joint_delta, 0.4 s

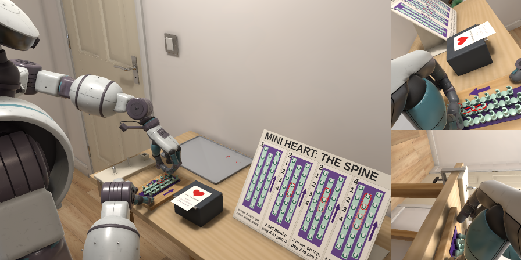R joints 25 14 -50 127 13 -53 -62, 463 191 29, 76 21 -62, -21 98 7, 43, tips 13 15 151, 21 103 153, 8 55 93. L joints 88 68 -86 113 96 -40 -29, 593 218 63, -3 -8 -100, -42 90 -6, 0, tips 24 -47 134, 28 -63 135, 9 -54 85. Torso joints 476. Camera 19 -893 832, 48 76 -44, 83 -55 -5

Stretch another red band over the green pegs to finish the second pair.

R503498498487500490500497t511501501i505496500m500500500 L488486498487491510499500t500497498i500503498m500500499 T499
